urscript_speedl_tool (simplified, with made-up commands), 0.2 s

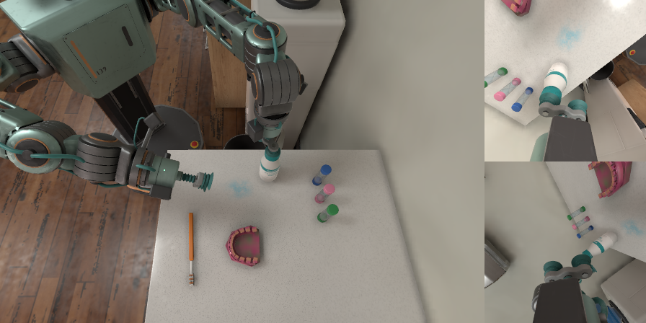R -56 447 169, 94 32 -11, -29 93 24, 40. L 67 514 292, 3 100 -4, -50 5 86, 0. Camera 1559, 2 90 43, 100 -2 0

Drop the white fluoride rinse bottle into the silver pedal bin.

right: speedl(in_tool([0.000, 0.000, 0.000, 0.00, 0.00, 0.00]), a=5)
right: rq_move(0)
left: speedl(in_tool([-0.015, 0.044, -0.087, -0.02, 0.01, -0.02]), a=5)
left: rq_move(255)
